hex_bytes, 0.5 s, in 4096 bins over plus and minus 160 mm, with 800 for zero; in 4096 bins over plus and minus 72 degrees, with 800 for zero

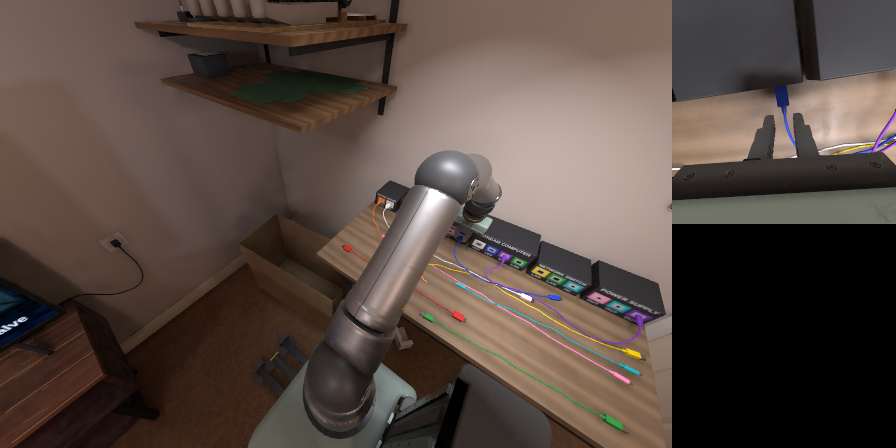R 462 612 560, 12 98 14, 74 0 -68, 21. Base. Camera 684, 0 70 71, 100 0 0

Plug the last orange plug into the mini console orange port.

43577269874E801BDECF6800800800
